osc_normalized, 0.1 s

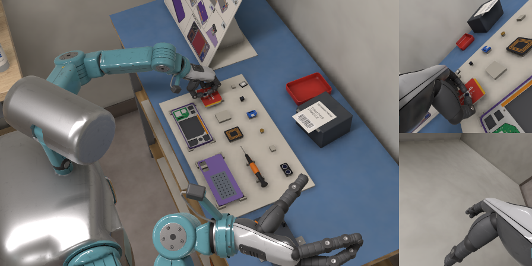R 439 -427 600, 98 15 15, 15 -99 -4, 96, tips 15 -12 123, 21 106 124, 4 106 125. L 531 364 32, 1 1 -100, -100 1 -1, 4, tips 18 -32 107, 18 -59 108, 6 -43 69. Base. Camera 171 -765 1305, 17 61 -78, 92 -38 -9

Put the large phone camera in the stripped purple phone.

[0.000, 0.000, 0.000, 0.000, 0.000, 0.000, -1.00, 0.000, 0.000, 0.000, 0.000, 0.000, 0.000, 0.000, 0.000, 0.000, -0.095, -0.017, -0.018, 0.000, 0.000, 0.000, 0.98, 0.000, 0.000, 0.000, 0.000, 0.000, 0.000, 0.000, 0.000, 0.000, 0.000, 0.000, 0.000]
